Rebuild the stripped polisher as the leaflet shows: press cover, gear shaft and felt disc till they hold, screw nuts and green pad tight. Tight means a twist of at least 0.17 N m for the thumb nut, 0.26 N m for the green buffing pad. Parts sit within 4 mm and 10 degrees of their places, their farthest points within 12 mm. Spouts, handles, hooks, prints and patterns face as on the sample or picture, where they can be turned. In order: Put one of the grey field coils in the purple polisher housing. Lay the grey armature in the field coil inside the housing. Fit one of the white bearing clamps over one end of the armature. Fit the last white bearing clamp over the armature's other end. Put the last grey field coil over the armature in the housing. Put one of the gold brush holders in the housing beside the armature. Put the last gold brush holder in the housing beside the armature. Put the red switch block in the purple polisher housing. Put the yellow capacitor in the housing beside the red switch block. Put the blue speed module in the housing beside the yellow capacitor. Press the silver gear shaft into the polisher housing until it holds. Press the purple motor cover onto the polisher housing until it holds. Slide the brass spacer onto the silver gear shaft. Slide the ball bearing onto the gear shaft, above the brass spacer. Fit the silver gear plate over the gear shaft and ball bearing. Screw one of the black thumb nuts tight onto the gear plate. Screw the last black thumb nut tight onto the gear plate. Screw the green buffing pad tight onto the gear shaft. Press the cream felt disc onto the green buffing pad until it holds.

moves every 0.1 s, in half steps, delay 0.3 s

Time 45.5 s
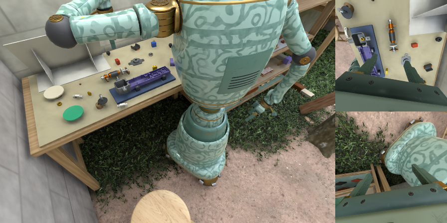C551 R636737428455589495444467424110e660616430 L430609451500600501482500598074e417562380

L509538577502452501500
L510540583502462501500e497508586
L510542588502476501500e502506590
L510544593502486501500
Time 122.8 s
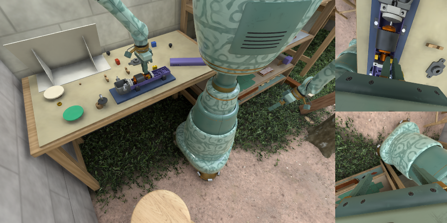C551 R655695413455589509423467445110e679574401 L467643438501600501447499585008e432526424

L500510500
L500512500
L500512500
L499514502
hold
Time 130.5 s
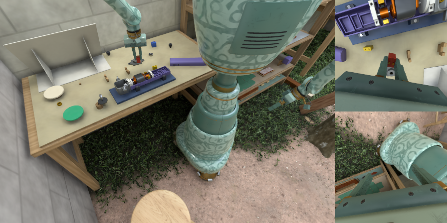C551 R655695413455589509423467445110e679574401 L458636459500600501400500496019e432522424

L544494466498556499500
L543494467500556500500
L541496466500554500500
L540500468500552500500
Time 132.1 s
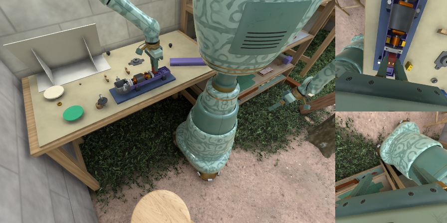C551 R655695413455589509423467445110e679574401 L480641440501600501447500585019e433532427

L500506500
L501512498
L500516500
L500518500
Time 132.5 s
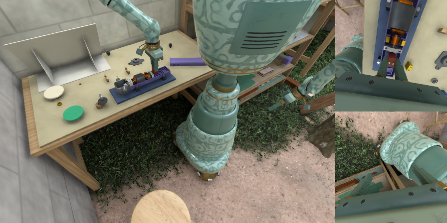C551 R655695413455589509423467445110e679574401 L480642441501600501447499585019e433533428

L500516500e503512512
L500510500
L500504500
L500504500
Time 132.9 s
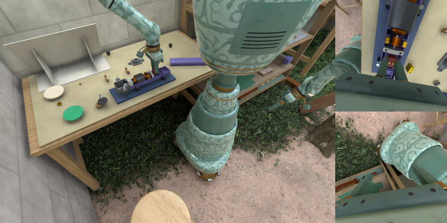C551 R655695413455589509423467445110e679574401 L481646441501600501447500585019e433536429

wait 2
L500502500
L500498500
hold
L500498500500500500510
L500500500500500500506
hold
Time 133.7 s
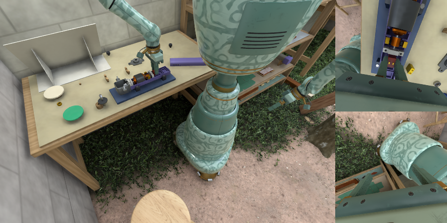C551 R655695413455589509423467445110e679574401 L481646441501600501447500585019e434536430

hold
L501498498
L501490498
L500478500
L499464502
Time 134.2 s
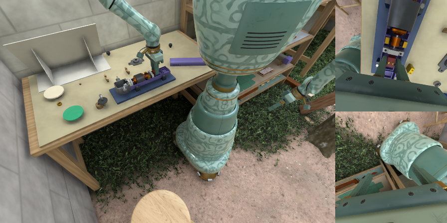C551 R655695413455589509423467445110e679574401 L481646441501600501447500585025e434536430

L500452503500496500500
L500452507500486500500
L499460514500476500500
L497478523500462500500
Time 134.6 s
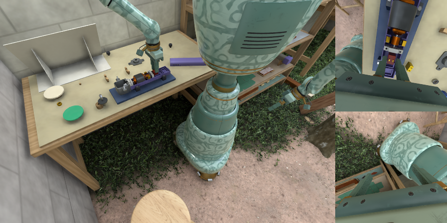C551 R655695413455589509423467445110e679574401 L481641441501600501447500585025e433533428

L497494528500452500521
L496506532500448500500
L497514533500446500500
L496518532500444500500
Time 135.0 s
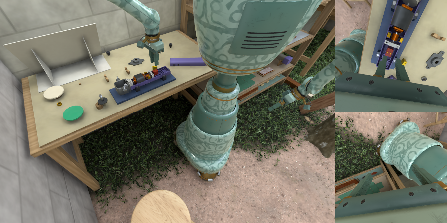C551 R655695413455589509423467445110e679574401 L480633443501600501435500576025e432527425

L496518532500444500500
L496520532500444500500
L497522533500444500500
L496522535502444501500
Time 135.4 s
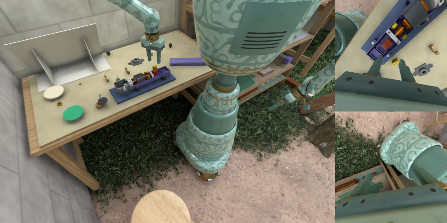C551 R655695413455589509423467445110e679574401 L479636451501600501408500539046e432530428

L496520535502444501500
L497518528500450500500
L497516523500458500500
L498510516500472500500
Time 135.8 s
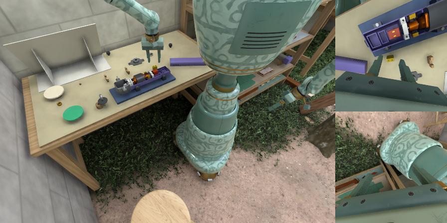C551 R655695413455589509423467445110e679574401 L479640458500600501400500497046e433535432

L497506510500484500500
hold
hold
L501500498500500500500
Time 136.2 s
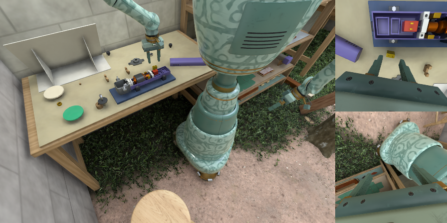C551 R655695413455589509423467445110e679574401 L478644464500600501406500465046e434538435

hold
hold
L500506500
L500516500e505508514
L501530498
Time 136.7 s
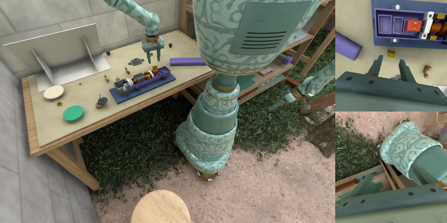C551 R655695413455589509423467445110e679574401 L478644464500600501407500462046e435539435

L502540501
L501538498
L500530500
L501518498
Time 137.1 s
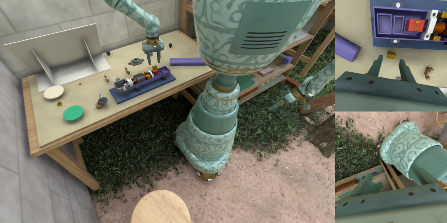C551 R655695413455589509423467445110e679574401 L478648464500600501407500462046e435541438

L500508500502500501500
L500504500
L500502500500500500475
hold
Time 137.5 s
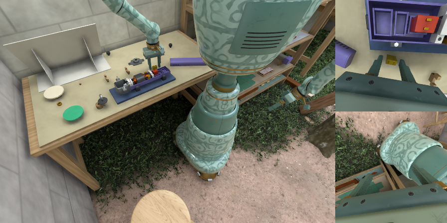C551 R655695413455589509423467445110e679574401 L478655464500600500407500462046e437545439

hold
hold
L500496500
L500488500500500500493
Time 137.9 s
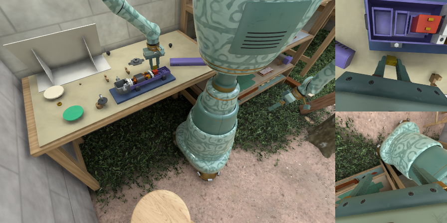C551 R655695413455589509423467445110e679574401 L478656464500600501407500462027e437546440

L500478500500502500500
L501458498500504500500
L502440497500508500500
L504432491500518500500
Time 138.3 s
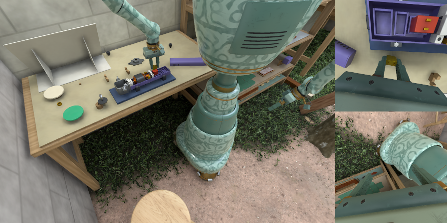C551 R655695413455589509423467445110e679574401 L478655464500600501407500462027e437545439

L507434485500530500500
L509450479500542500500
L512466474500552500500
L513482473498556499500
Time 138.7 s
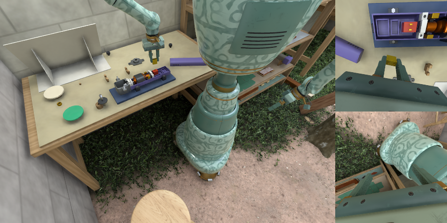C551 R655695413455589509423467445110e679574401 L479643463500600501405500470027e434537435

L512492471498556499500
L512494471500556500500
L512494471500556500500
L512496471500556500500
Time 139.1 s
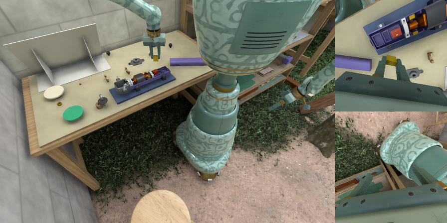C551 R655695413455589509423467445110e679574401 L482634457501600501401501512027e433532431

L513496473500558500500
L512498474500556500500
L512502474500552500500
L510512477500546500500
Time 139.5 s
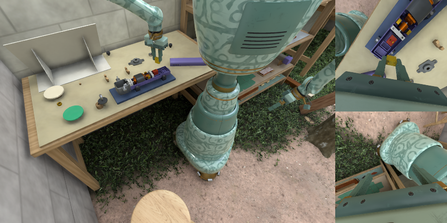C551 R655695413455589509423467445110e679574401 L484633451501600501415500553027e433531430

L506522482500534500500
L504528491500520500500
L502528497500510500500
L500522497
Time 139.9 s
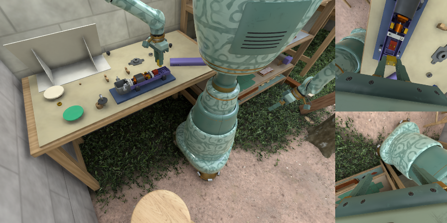C551 R655695413455589509423467445110e679574401 L486635446501600501441500581027e433533429

L500512497
hold
hold
hold
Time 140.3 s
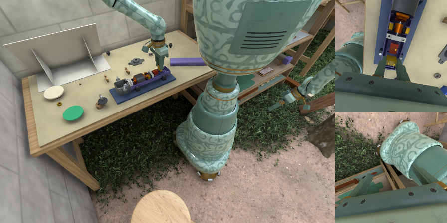C551 R655695413455589509423467445110e679574401 L487641445501600501446500584027e434537431

L499502502
L500506500
L500512500500502500500
L500518500e505512514
L500520500
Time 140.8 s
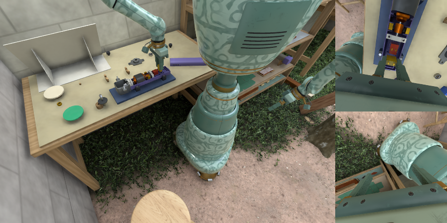C551 R655695413455589509423467445110e679574401 L487641445501600501446500584027e434538431

L500516500
L500512500
L500508500
hold
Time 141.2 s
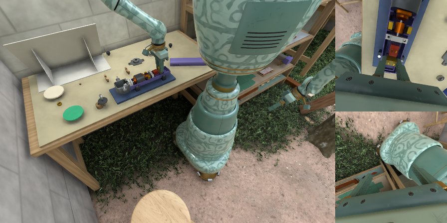C551 R655695413455589509423467445110e679574401 L487645445501600501447500585027e435540433

hold
L500502500500500500510
L500502500500500500506
hold
hold
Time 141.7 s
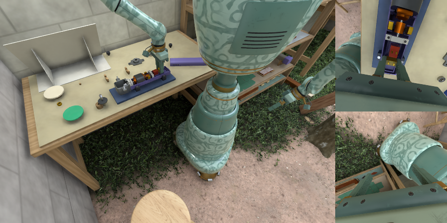C551 R655695413455589509423467445110e679574401 L487646445501600501447499585027e435541434

hold
L500490500
L500480500
L499466502500498500500
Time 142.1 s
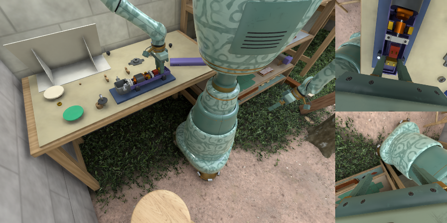C551 R655695413455589509423467445110e679574401 L487647445501600501447499585033e435541434

L498452506500496500500
L500450520500490500500
L496458538500484500517
L492476560500474500500
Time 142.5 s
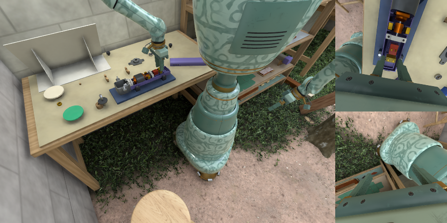C551 R655695413455589509423467445110e679574401 L487641445501600501446499584033e434538433

L488494579500464500500
L486506590500458500500
L484512596500456500500
L485514599500454500500
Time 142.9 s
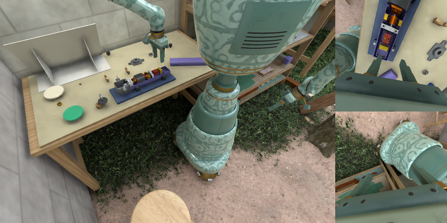C551 R655695413455589509423467445110e679574401 L486633455501600501433499575050e433533431

L485512599500454500500
L484512601500454500500e518522552
L485514599502456501500e520520556
L486514600502456501500e524524554
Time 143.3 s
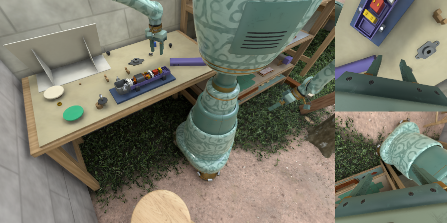C551 R655695413455589509423467445110e679574401 L482636476501600501412500548050e435538439

L485512599500454500500
L484512601502454501500
L485514599502454501500
L485512599502454501500
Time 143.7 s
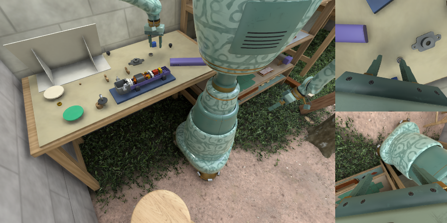C551 R655695413455589509423467445110e679574401 L479639499501600501401501514050e440543451

L484510596502456501500
L486512585502462501500
L489508570502470501500
L492506547502478501500
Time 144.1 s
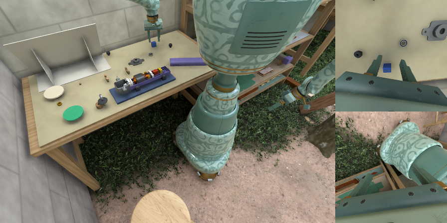C551 R655695413455589509423467445110e679574401 L476642521501600500402501479050e448548463

L495504526502488501500
L497502510502496501500
hold
hold
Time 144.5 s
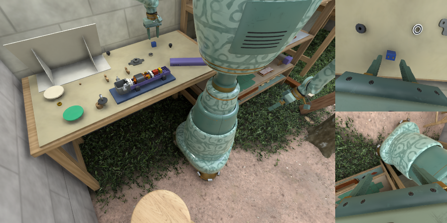C551 R655695413455589509423467445110e679574401 L474644534501600500409501459050e457553473

hold
L500508500
L500518500500498500500
L498530499
